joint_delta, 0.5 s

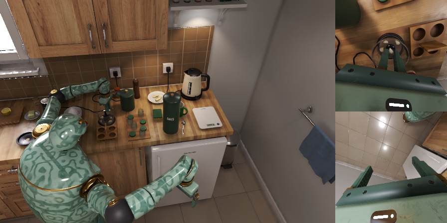R joints 27 136 -20 107 163 -100 29, 320 -498 256, 0 0 -100, 0 100 0, 110. L joints 101 56 -83 92 -130 121 114, 524 337 112, 1 0 -100, -87 -49 -1, 16. Torso joints 297. Base. Camera -127 -793 1215, 56 50 -67, 68 -73 2

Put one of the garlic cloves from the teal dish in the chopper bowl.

L462504508513499466526497
